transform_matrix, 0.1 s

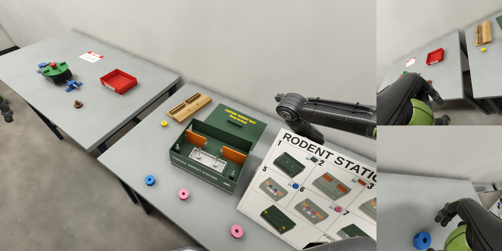R 387 -493 61, -20 3 -98, -16 -99 0, 48, tips 15 16 124, 23 78 125, 6 78 125, -10 40 67, -21 39 60. L 433 330 334, 0 1 -100, -94 34 0, 11, tips 15 -29 124, 15 -65 126, 6 -44 74, -10 -40 66, -21 -39 59. Base. Camera 99 -16 629, 64 -13 -76, -20 -98 0
right matrix: 0.967 -0.161 -0.196 0.387 -0.159 -0.987 0.027 -0.493 -0.197 0.005 -0.980 0.061; gripper: 0.048; thumb: 0.015 0.016 0.124; index: 0.023 0.078 0.125; middle: 0.006 0.078 0.125; ring: -0.010 0.040 0.067; little: -0.021 0.039 0.060
left matrix: -0.339 -0.941 0.003 0.433 -0.941 0.339 0.006 0.330 -0.007 -0.001 -1.000 0.334; gripper: 0.011; thumb: 0.015 -0.029 0.124; index: 0.015 -0.065 0.126; middle: 0.006 -0.044 0.074; ring: -0.010 -0.040 0.066; little: -0.021 -0.039 0.059
base: 0.000 0.000 0.000

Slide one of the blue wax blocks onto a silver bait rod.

right matrix: 0.967 -0.161 -0.196 0.386 -0.158 -0.987 0.027 -0.491 -0.198 0.005 -0.980 0.056; gripper: 0.047; index: 0.023 0.079 0.125; middle: 0.006 0.079 0.125
left matrix: -0.339 -0.941 0.004 0.434 -0.941 0.339 0.006 0.330 -0.007 -0.002 -1.000 0.334; gripper: 0.010; thumb: 0.015 -0.028 0.124; middle: 0.006 -0.043 0.074; little: -0.021 -0.039 0.058
